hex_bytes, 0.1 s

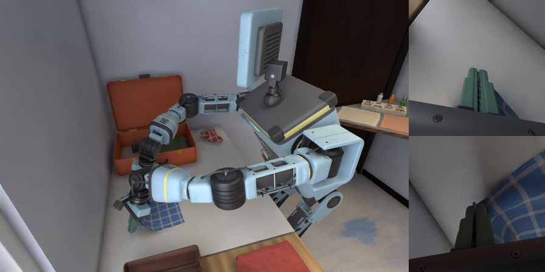R -315 713 793, -34 94 -9, 93 34 9, 2. L -292 711 563, -29 92 -25, -65 -1 76, 2. Base. Camera 773, -2 50 86, 100 3 0

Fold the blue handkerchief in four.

80282488C7A5802802FED7E780888C7F980B81AFF6800800800
